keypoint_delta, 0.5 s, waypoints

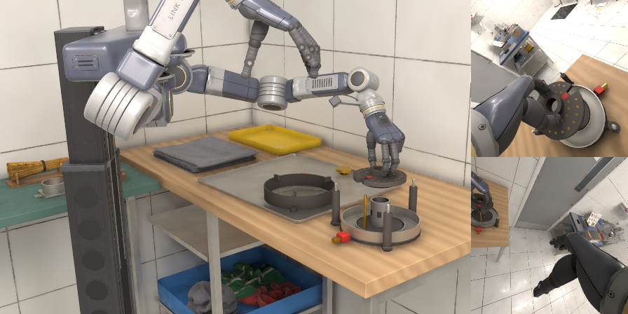R 71 157 1062, 0 100 0, 100 0 -4, 96, tips 15 -12 123, 21 106 124, 4 106 125, -13 107 122, -28 104 102. L 353 476 1465, 0 100 0, -35 0 94, 41, tips 18 -18 125, 24 -75 126, 7 -74 125, -10 -43 56, -22 -42 51. Base. Camera 647, -1 28 96, 100 4 0

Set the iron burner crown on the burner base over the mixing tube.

R499500500500500501500499501 L503512497505500486495500513t502459485i497522494m499519493r500501500l500500500 B499500500
